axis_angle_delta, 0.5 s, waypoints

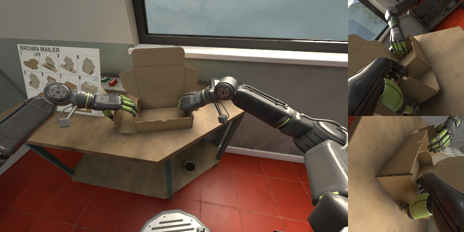R 542 -110 26, 54 1 -84, -4 100 -1, 3, tips 14 36 124, 20 54 125, 3 54 125, -12 55 121, -28 54 110. L 499 161 54, 23 -33 -91, -4 94 -35, 68, tips 15 -2 124, 21 -84 125, 4 -85 125, -13 -84 121, -28 -86 109. Base. Head -5 44. Camera 100 -6 422, 72 -7 -69, -9 -100 0

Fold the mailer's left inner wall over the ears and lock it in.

right position: 0.0 -0.1 -1.2; rotation: -0.05 0.98 -0.18 1.0; gripper: 0.0; thumb: 0.6 4.1 -2.2; index: -0.1 -2.2 -1.1; middle: 0.1 -1.1 -0.6; ring: 0.1 -0.3 -0.2; little: 0.1 -0.1 0.0
left position: 0.5 -4.2 4.0; rotation: -0.97 -0.12 -0.23 5.9; gripper: 4.2; thumb: 0.0 -1.0 0.0; index: 0.0 0.2 0.0; middle: 0.0 0.3 0.0; ring: 0.0 0.3 0.0; little: 0.0 0.2 0.0
base: 0.0 0.0 0.0
